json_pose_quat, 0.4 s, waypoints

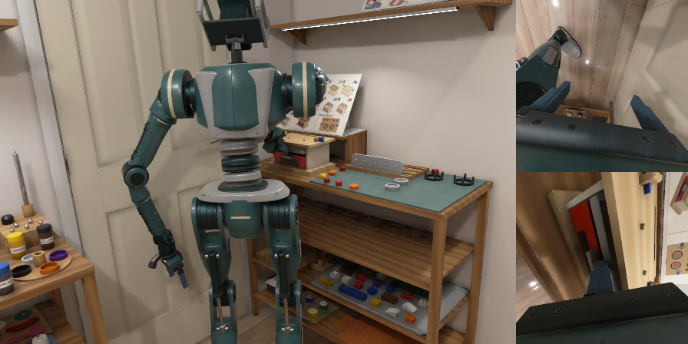R 482 -122 961, 57 -50 -65, 48 -44 76, 0. L 130 327 514, 14 -14 -98, 72 70 0, 110. Base. Camera -1325 -215 1387, 95 12 -28, 11 -99 -6
{"right": {"position": [0.482, -0.122, 0.961], "rotation": [0.381, 0.829, 0.370, 0.174], "gripper": 0.000}, "left": {"position": [0.130, 0.327, 0.514], "rotation": [0.092, 0.387, 0.917, -0.038], "gripper": 0.110}, "base": [0.000, 0.000, 0.000]}

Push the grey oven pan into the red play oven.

{"right": {"position": [0.490, -0.129, 0.961], "rotation": [0.383, 0.828, 0.369, 0.177]}}
